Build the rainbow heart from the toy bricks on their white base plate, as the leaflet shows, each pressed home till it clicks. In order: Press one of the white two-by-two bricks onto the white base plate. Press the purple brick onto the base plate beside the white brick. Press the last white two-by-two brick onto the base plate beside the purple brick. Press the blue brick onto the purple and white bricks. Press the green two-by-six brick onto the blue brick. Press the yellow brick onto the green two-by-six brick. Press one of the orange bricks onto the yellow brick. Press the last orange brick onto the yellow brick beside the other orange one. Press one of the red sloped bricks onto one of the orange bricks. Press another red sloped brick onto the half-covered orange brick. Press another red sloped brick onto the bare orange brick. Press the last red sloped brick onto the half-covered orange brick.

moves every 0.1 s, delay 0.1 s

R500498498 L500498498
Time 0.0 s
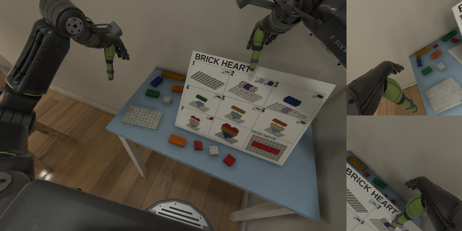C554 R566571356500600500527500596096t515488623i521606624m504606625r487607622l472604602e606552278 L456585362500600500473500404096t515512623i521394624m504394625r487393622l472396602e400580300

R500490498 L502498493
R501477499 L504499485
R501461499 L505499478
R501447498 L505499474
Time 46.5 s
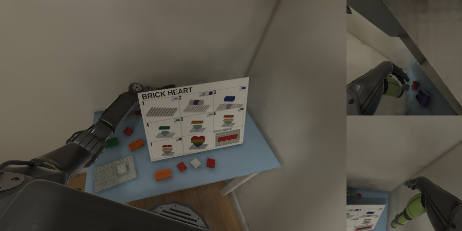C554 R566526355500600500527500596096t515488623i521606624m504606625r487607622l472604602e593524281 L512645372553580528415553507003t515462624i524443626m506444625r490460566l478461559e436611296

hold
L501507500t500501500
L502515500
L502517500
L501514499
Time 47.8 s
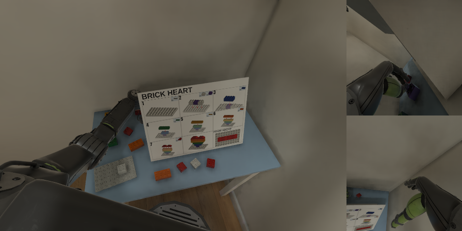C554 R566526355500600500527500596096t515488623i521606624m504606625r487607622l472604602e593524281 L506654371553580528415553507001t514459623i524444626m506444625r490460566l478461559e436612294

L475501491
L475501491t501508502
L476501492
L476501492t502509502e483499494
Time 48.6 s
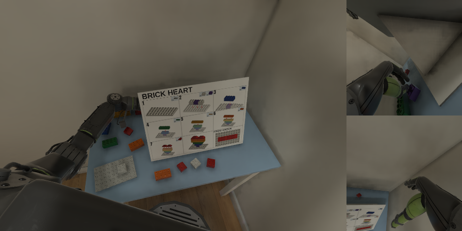C554 R566525355500600500527500596096t515488623i521606624m504606625r487607622l472604602e593524281 L486654366553580528416553507003t514462624i524444626m506444625r490460566l478461559e422613287

L476502492t503509502
L476502491
L476502491t502510502
L476503491
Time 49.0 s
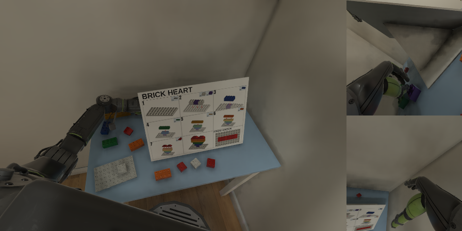C554 R566526355500600500527500596096t515488623i521606624m504606625r487607622l472604602e593524282 L476654363553580528416553507004t515462624i524444626m506444625r490460566l478461559e416612284

L475503491
L476503492
L478503492t502510503
L481502492
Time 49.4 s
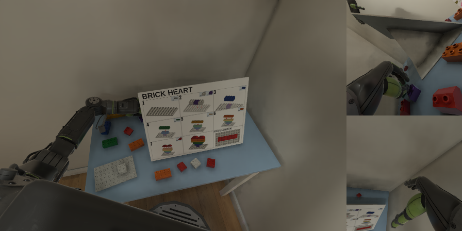C554 R566526356500600500527500596096t515488623i521606624m504606625r487607622l472604602e593524282 L466654360553580528416553507004t515462624i524444626m506444625r490460566l478461559e411611281

L488502494
L495502497
L499498498
L500491498e494495500
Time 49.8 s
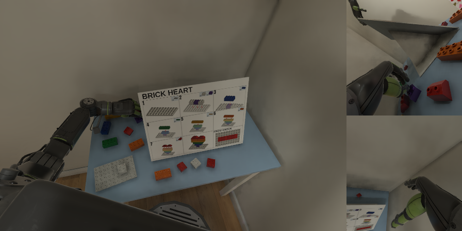C554 R566526356500600500527500596096t515488623i521606624m504606625r487607622l472604602e593524282 L463653359553580528416553507006t515465625i524444626m506444625r490460566l478461559e409610280

L500482498t502508501
L500476498t500501500
L500482498t499494498
Lt498492498
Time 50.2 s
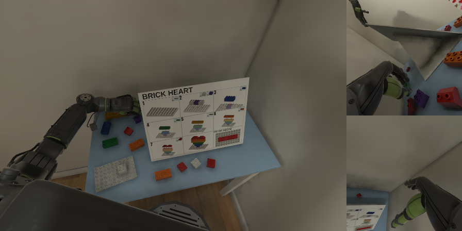C554 R566526355500600500527500596096t515488623i521606624m504606625r487607622l472604602e593524281 L463646359553581527415553507011t516470626i524444626m506444625r490460566l478461559e406608278

hold
hold
hold
Lt500499500
hold
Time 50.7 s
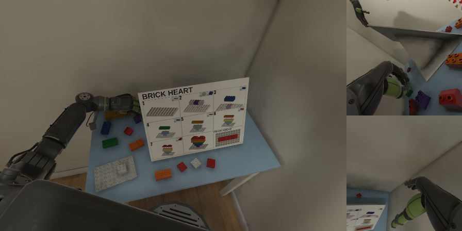C554 R566526355500600500527500596096t515488623i521606624m504606625r487607622l472604602e593524281 L463646359553580527415553507005t515463624i524444626m506444625r490460566l478461559e406608278

hold
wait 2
L501489499496493508500t500512500i500488500m500488501
L501480499490485515500t500523500i500478500m500477501
L498483498487481517500m500479500
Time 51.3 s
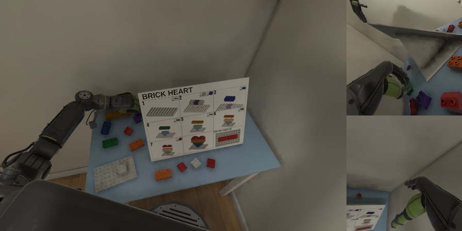C554 R566526355500600500527500596096t515488623i521606624m504606625r487607622l472604602e593524281 L462642359540588526410543494025t515473625i524433626m506433626r490460566l478461559e400604277

L494495498485479517500i500488500
L495505500484478516500
L498513501483479515500t500501500
L500516502485482512500
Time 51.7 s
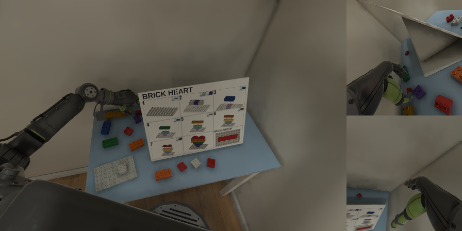C554 R567526355500600500527500596096t515488623i521606624m504606625r487607622l472604602e593524282 L459645359509599512410513459050t515486624i524421626m506421625r490460566l478461559e395596281

L501515501488486509500
L501509499493492505500
hold
hold
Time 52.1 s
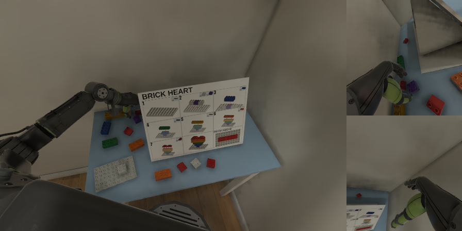C554 R566526355500600500527500596096t515488623i521606624m504606625r487607622l472604602e593524281 L459650359500600501416500446050t515486625i524421626m506420625r490460566l478461559e397597284

hold
hold
hold
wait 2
L500508498499500500500t500496500i500503500m500504500
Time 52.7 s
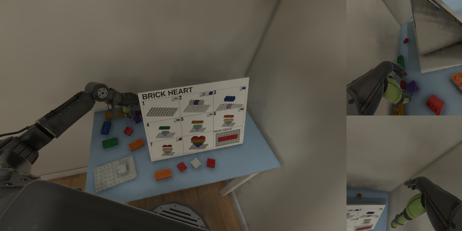C554 R567526355500600500527500596096t515488623i521606624m504606625r487607622l472604602e593524281 L459650359500600501416500446050t515486625i524421626m506420625r490460566l478461559e397597284

L499518497t500495500m500502500
L499519497t500497500m500503500
L500515498t500495499i499503499
L500508498t500499500i500501500
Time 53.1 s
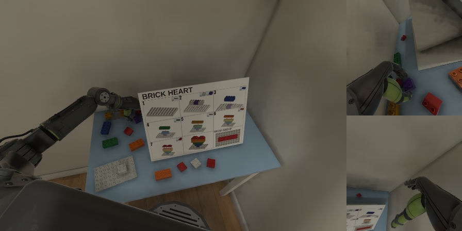C554 R566526355500600500527500596096t515488623i521606624m504606625r487607622l472604602e593524281 L458657358500600500416500446042t515481624i524425626m506424625r490460566l478461559e399599283

L500502498
Lt500502500i500499500
hold
Lt500495500i500506500m500505500
L501499499t500495500i500505500
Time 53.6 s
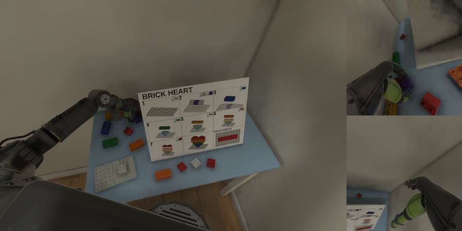C554 R566526355500600500527500596096t515488623i521606624m504606625r487607622l472604602e593524281 L458658358500600500416500446040t515481624i524426625m506425625r490460566l478461559e399599283

L501500499i500505500m500505500
Lt500496500i500506500m500505500
Lt500496500m500505500
Lt500496500i500506500m500505500
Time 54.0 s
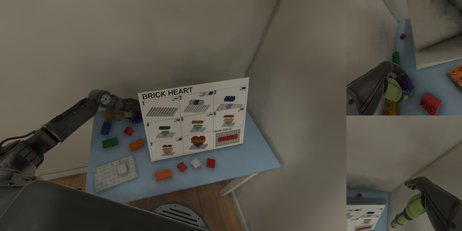C554 R566526355500600500527500596096t515488623i521606624m504606625r487607622l472604602e593524281 L458658358500600500416500446029t515476625i524432626m506432625r490460566l478461559e400600283

Lt500498499i500502499m500501499
L500499499t501493499i499504499m500502499r500500499l501500499
L500496499t501487497i499505498m500504498r500500497l501500497
L501483499500501500500t501486496i499507498m500505498
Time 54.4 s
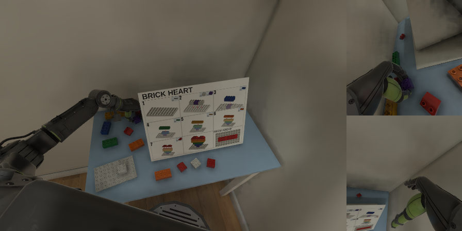C554 R566526355500600500527500596096t515488623i521606624m504606625r487607622l472604602e593524281 L458658358500600500416500446028t515476624i524433626m506432625r490460565l479461558e399599283

L500469496500504500500t501486497i499508498m500506498r500500497l501500497
L497461483500515500500r500500497l500500498
L494461469500527500500l500500498
L492473460500532500500r500500497l500500498
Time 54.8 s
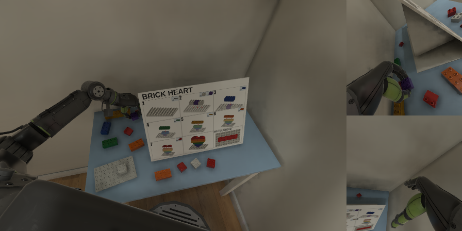C554 R566526355500600500527500596096t515488623i521606624m504606625r487607622l472604602e593524281 L457643351500600500406500466027t515475624i524433625m506433625r490460561l479461555e393592282

L492487455499534500500
L492495456499534500500r500499497l500499498
L492498458499534500500
L492499458499535500500
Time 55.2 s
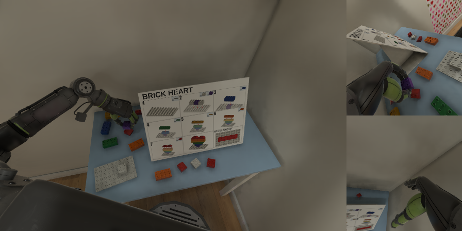C554 R567526355500600500527500596096t515488623i521606624m504606625r487607622l472604602e593524281 L453640333500600500401500516027t515475624i524433625m506433625r490459558l479460553e388586279

L492500458499535500500r499499498l500499499
L492500457499535500500
L492499458500534500500
L491500455500534500500
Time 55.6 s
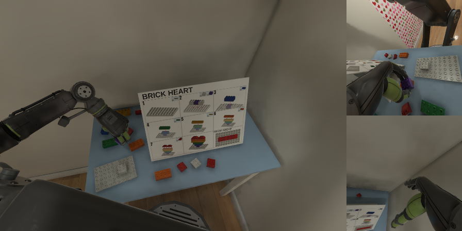C554 R567526355500600500527500596096t515488623i521606624m504606625r487607622l472604602e593524281 L449640315500600501423500563027t515475624i524433625m506433625r490458556l478459552e385583277

L491502453499533501500r500499499l500499499
L491508454499531501500
L491514459499526500500
L494518471499517500500
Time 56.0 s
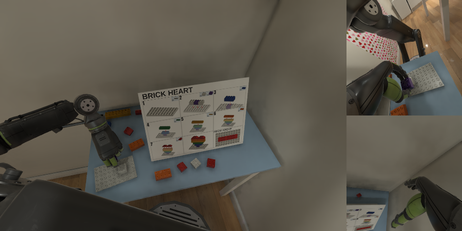C554 R567526356500600500527500596096t515488623i521606624m504606625r487607622l472604602e593524282 L444643296500600500459500591027t515475624i524433625m506433625r490457556l478458551e382580274

L498518486499509500500
L500511495
L501503498500501500500
hold
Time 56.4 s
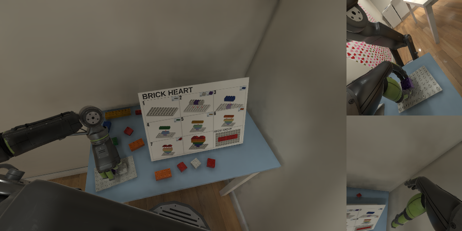C554 R567526356500600500527500596096t515488623i521606624m504606625r487607622l472604602e593524282 L443649293500600500467500594027t515475624i524433625m506433625r490457556l478458551e383583273

hold
hold
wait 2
L500506499500498501500
L500513500500496501500
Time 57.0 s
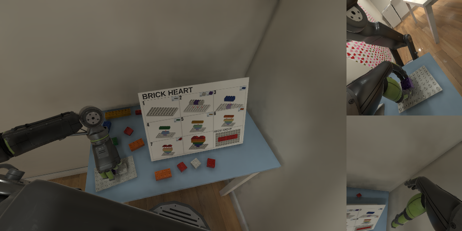C554 R567526356500600500527500596096t515488623i521606624m504606625r487607622l472604602e593524282 L443649293500600500466500594027t515475624i524433625m506433625r490457556l478458551e383583273

L501514500
L502511499
L501506498
hold
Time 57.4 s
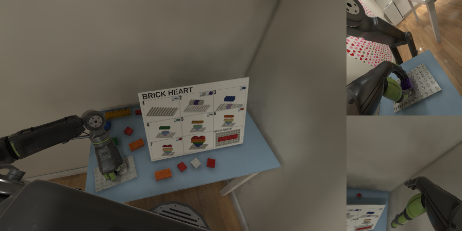C554 R567526356500600500527500596096t515488623i521606624m504606625r487607622l472604602e593524282 L444655293499600499463500593027t515475624i524433625m506433625r490457556l478458551e384586273

hold
hold
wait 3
L502499500499500501500
L502500500
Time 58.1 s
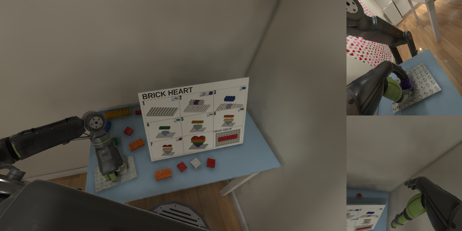C554 R567526356500600500527500596096t515488623i521606624m504606625r487607622l472604602e593524282 L443655293499600499463500593027t515475624i524433625m506433625r490457556l478458551e384586273

L502501500499500501500
L502501499
L501501499t502486497r500499500
L500501499
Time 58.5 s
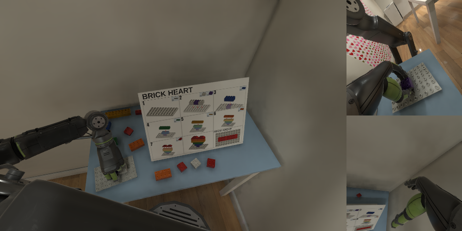C554 R567526356500600500527500596096t515488623i521606624m504606625r487607622l472604602e593524282 L444656293498600498463501593027t515475624i524433625m506433625r490457556l478458551e385587273

L500501499
hold
hold
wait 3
L501504499t503479494i499512497m499509498r500500501l501501501
